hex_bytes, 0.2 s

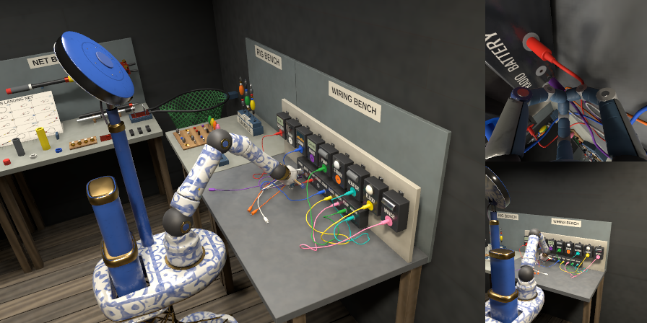R 142 1067 1704, 35 62 70, -89 45 5, 0, tips 0 -7 130, 6 3 134, -10 1 135. Base. Camera 1930, -5 49 87, 99 10 0

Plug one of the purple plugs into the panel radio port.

8037DC80A800800800F53800800800800800800800800800800800800
